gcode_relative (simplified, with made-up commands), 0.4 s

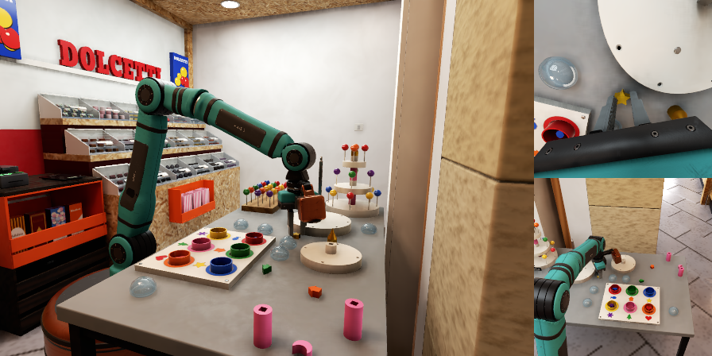R 708 197 804, 0 0 -100, 63 77 0, 25. Camera 1222 -545 1101, -64 75 -15, 76 65 1

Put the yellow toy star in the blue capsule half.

G91 G1 X-0.3 Y-8.5 Z61.1 A0.0 B0.0 C0.0 S23.1
